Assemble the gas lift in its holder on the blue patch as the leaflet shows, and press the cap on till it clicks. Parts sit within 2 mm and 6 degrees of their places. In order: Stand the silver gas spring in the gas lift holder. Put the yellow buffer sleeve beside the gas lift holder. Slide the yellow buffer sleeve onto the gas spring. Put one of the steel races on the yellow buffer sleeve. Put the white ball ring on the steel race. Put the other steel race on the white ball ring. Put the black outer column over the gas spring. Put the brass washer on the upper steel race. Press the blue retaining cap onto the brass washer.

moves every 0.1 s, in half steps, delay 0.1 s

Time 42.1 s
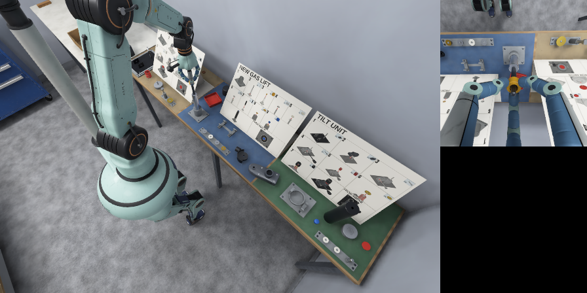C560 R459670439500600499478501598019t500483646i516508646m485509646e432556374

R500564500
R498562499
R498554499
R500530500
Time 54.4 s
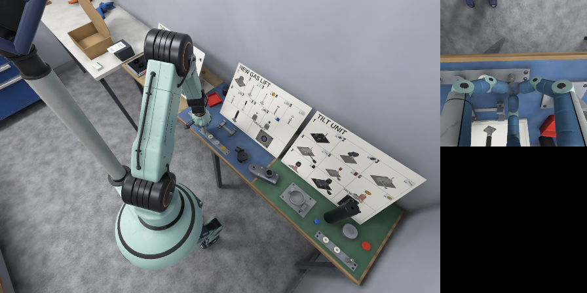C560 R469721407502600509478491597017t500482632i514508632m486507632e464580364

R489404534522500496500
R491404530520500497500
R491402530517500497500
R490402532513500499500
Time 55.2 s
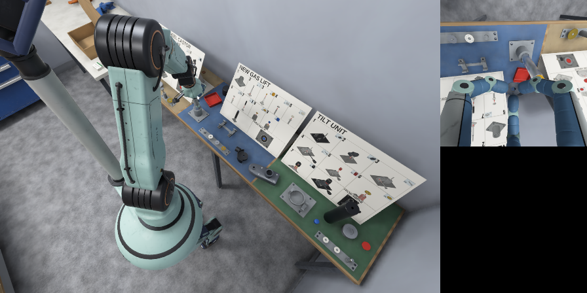C560 R465680421506595531478471593017t500482632i514508632m486507632e456559339

R487416557468498507500
R484438564468500507500
R482472563472500505500
R486498547482500502500
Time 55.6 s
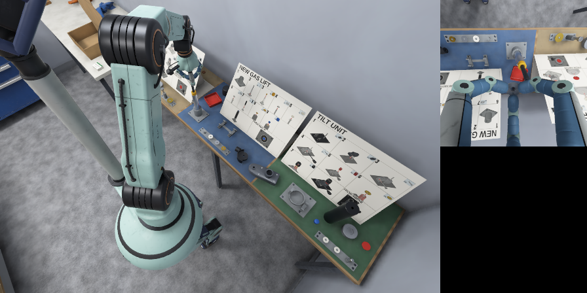C560 R462660431501599511478489597017t500482632i514508632m486507632e455563347

R495506524
R500502507
R502500501500500500500
R500502500
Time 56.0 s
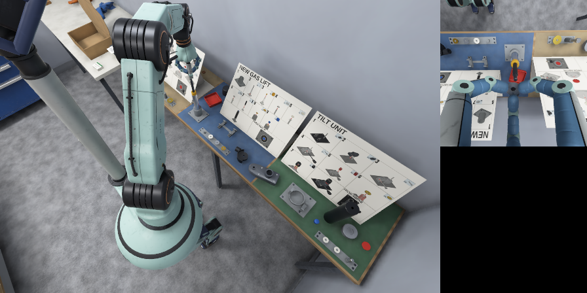C560 R460659438500600500478500598017t500482632i514508632m486507632e454569356

hold
hold
R498518503
R495536504
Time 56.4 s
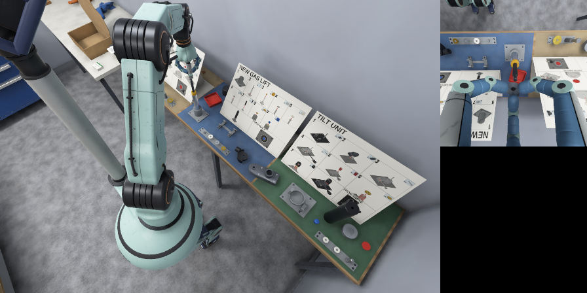C560 R460659438500600500478500598017t500482632i514508632m486507632e454569356

R495534504
R499522502
R500518500
R500518500
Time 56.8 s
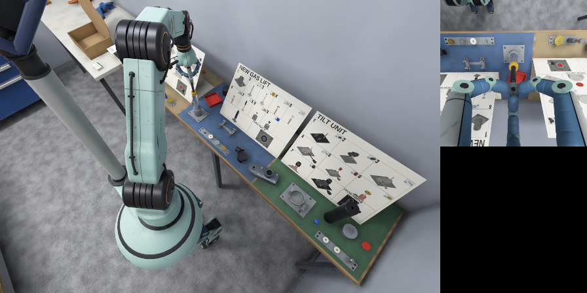C560 R459665439500600500478500598017t500482632i514508632m486507632e454571358

R500522500
R500524500
R500516500i496496497m505499497
hold
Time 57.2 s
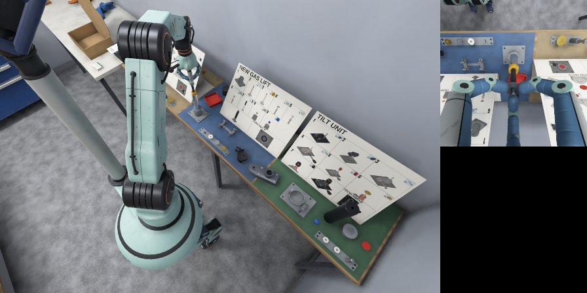C560 R459670439500600500478500598017t500482632i514508632m486507632e454572360

hold
hold
Rt500501499i498498499m502499499
Rt500499500i499500500m500499500
Rt500498500i502501500m498501500
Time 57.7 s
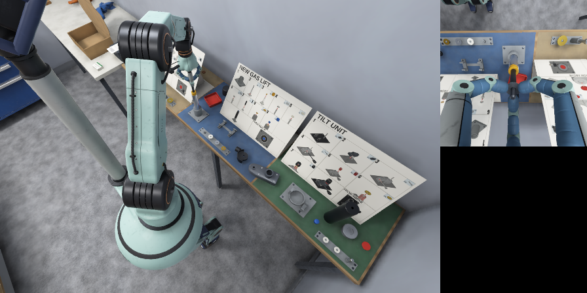C560 R459671439500600500478500598017t500482632i514508632m486507632e454573360

Rt500496500i504502500m496503500
Rt500493500i507504500m492505500
Rt500495500m494504500
hold
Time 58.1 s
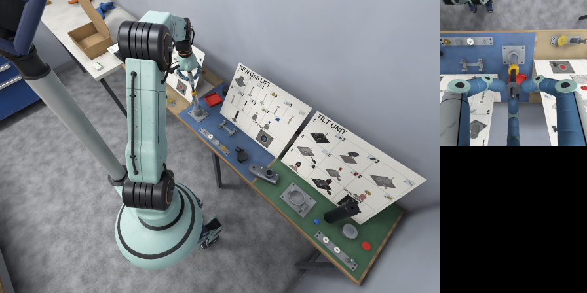C560 R459671439500600500478500598029t500476632i519511632m481510632e454573360

hold
hold
hold
R501480498
R502444497
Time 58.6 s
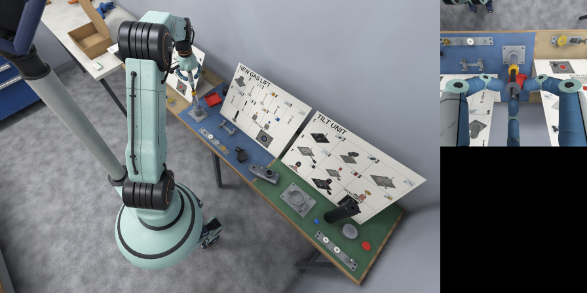C560 R459670439500600500478500598034t500475632i522512633m479512632e454573360

R510432475506500499500
R525452437514500498500
R533494418522500496500
R531540422529500494500
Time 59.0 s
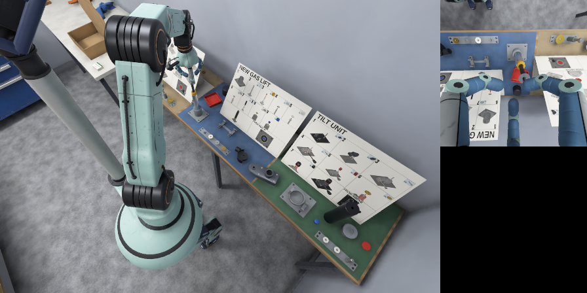C560 R463659431501600508478493597034t500475632i522512633m479512632e455564349

R526576432530502492500
R519592445525500493500
R517596451516500494500
R518598454
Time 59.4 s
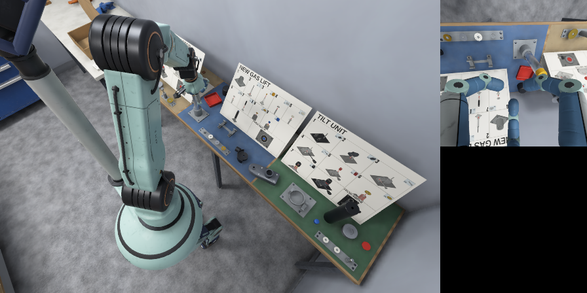C560 R468673419506596526478476594034t500475632i522512633m479512632e456557336

R518596457496500499500
R518596457484500501500
R520598455475500504500
R521596456470500508500
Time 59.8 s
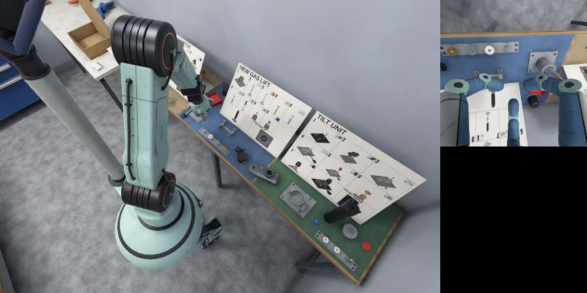C560 R473698407506597522478480595034t500475632i522512633m479512632e461562345

R521594461470500508500
R518590464475500507500
R512578469482500504500
R507562480
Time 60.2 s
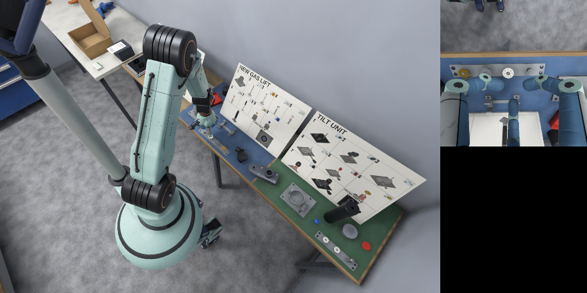C560 R477718398500600502478498598034t500475632i522512633m479512632e468575359

R504548491
R502542497
R500530500
R500516500
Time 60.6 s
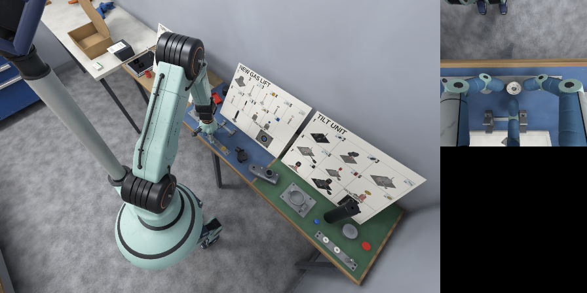C560 R477729396500600500478500598034t500475632i522512633m479512632e471584366

hold
hold
hold
R502500501t500506500i496498500m504498500
R503500502
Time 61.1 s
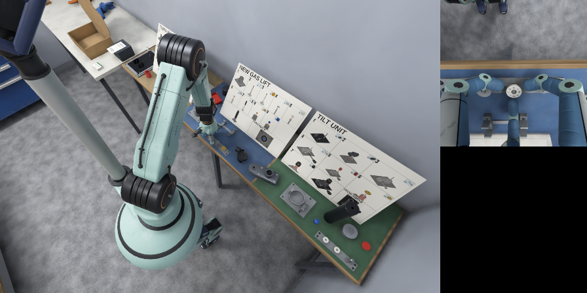C560 R478730396500600500478500598033t500475632i521512633m479512632e472586367

Ri496498500m504498500
Rt500503500i496498500m504498500
Ri496498500m504498500
Rt500503500i496498500m504498500
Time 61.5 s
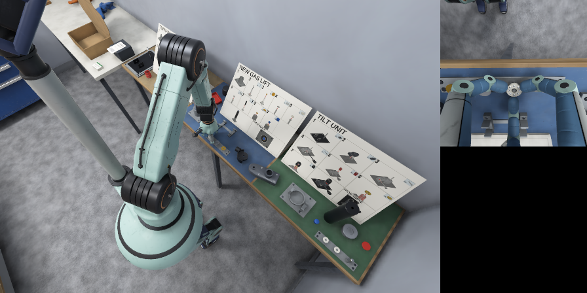C560 R478730396500600500478500598022t500481632i517510633m484509632e472586367

Rt500504500i499500500m500501500
R500500500t500499500i499499499m501500499
Rt500501498i496498497m504498497
Ri495497497m505497497
Rt500501499i497498498m503498499
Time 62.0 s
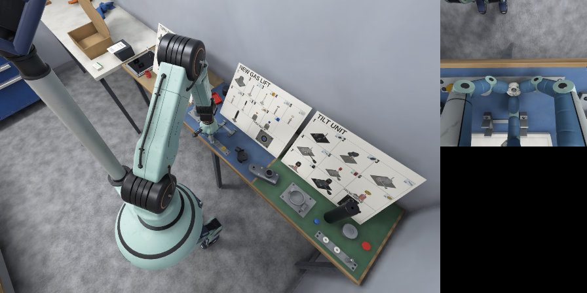C560 R478730397500600500478500598019t500482632i515509632m485509632e472586367

R500494500
R496466502508500499500
R491432506516500494500
R482410512519500494500t500502499
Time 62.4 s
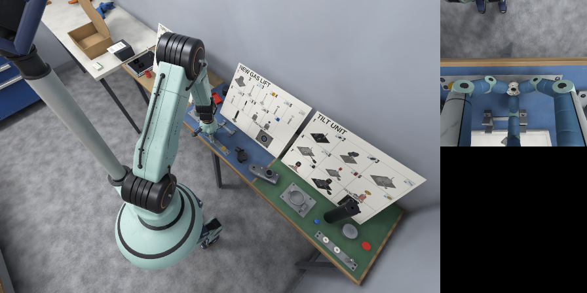C560 R478727397501600502478498598018t500482632i515508632m485509632e471583365

R473400520518500496500i497499499m503498498
R469400527518500496500
R469400527520500497500i496498498m503497498
R469400530518500498500t500503499m504497498
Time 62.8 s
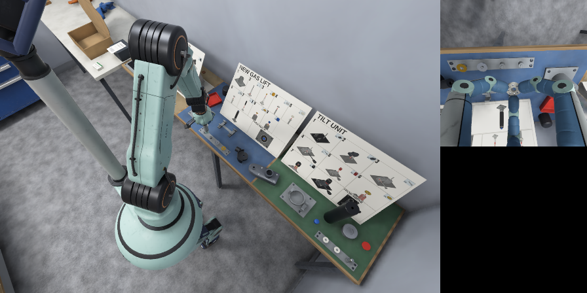C560 R473706401505598517478485596018t500482632i515508632m485509632e463567351

R470402532516500499500
R472404544513500499500t500503498
R475410553506500502500m504497497
R480418567492500504500
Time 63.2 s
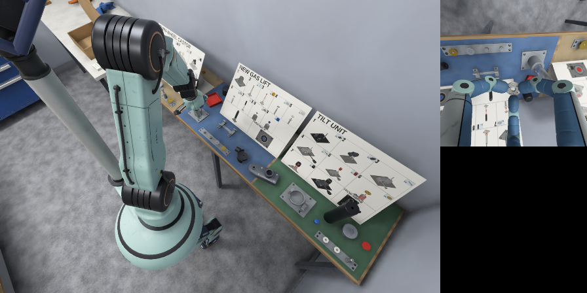C560 R466683409506596529478473594018t500482632i515508632m485508633e456557335

R481422579481500506500
R484430589473500508500
R487440591468498507500
R491456582472498505500
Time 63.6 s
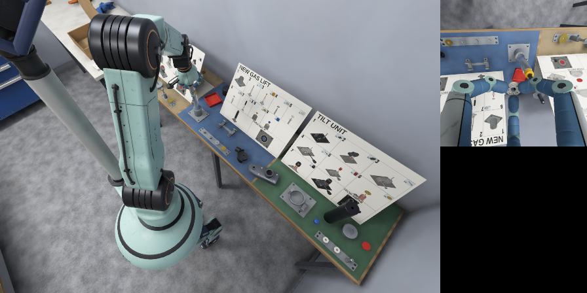C560 R461666425503599517479484596018t500482632i515508632m485508633e455559340

R494472567478500504500
R498486538
R501498516496500499500
hold
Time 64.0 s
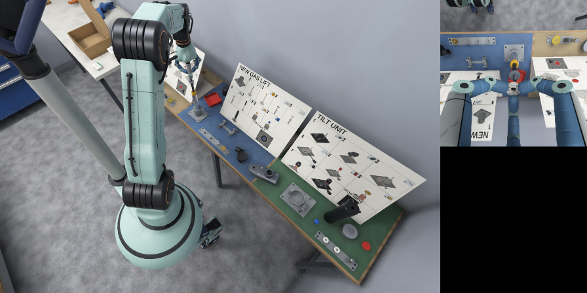C560 R459658439500600500479499598018t500482632i515508632m485508633e454569356

hold
R500500500
hold
R500502500
R498518499
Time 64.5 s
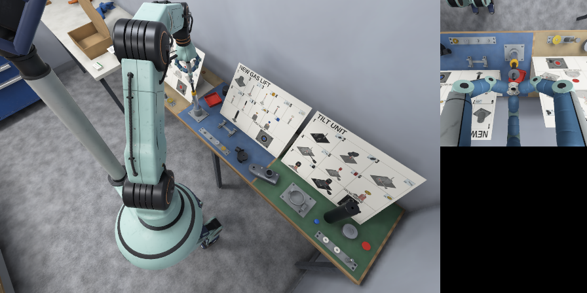C560 R459658439500600500478500598018t500482632i515508632m485508633e454570356

R498534499
R498530499
R498522499
R500518500
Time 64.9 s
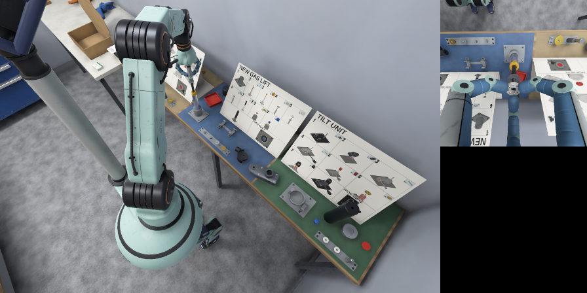C560 R459664439500600500478500598018t500482632i515508632m485508633e454571358

R500518500
R500522500
R500524500
R500514500i497498499m503496497
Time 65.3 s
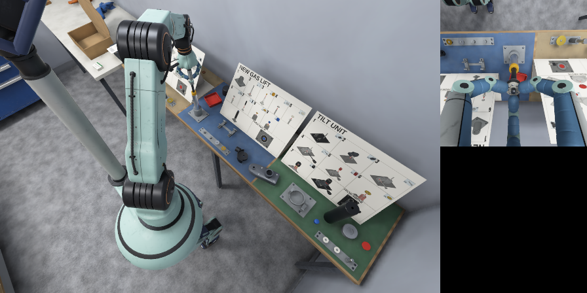C560 R459669439500600500478500598018t500482632i515508632m485508633e454572359

R500504500
hold
hold
hold
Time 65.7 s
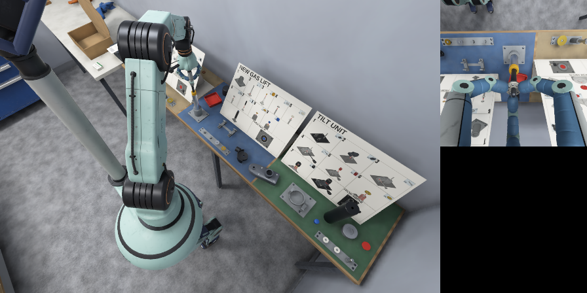C560 R459670439500600500478500598018t500482632i515508633m485507632e454572360

hold
Rt500502499i498499499m502498499
Rt500501500i499500500m501500500
Rt500498500i502501500m498501500
Rt500496500i504502500m496502500
Rt500493500i507504500m494504500
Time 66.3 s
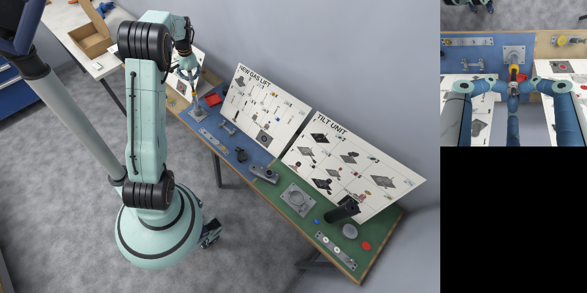C560 R459670439500600500478500598019t500482632i515508633m485507632e454572360

Rt500495500m495504500
hold
hold
hold
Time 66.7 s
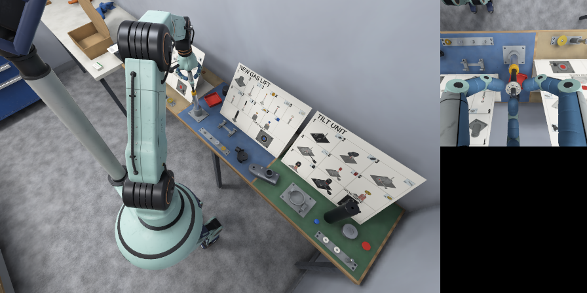C560 R459670439500600500478500598033t500475632i522512633m479512632e454572360

Rm500501500
R501486498
R501452496
R497434476504500501500
R492450435513500499500
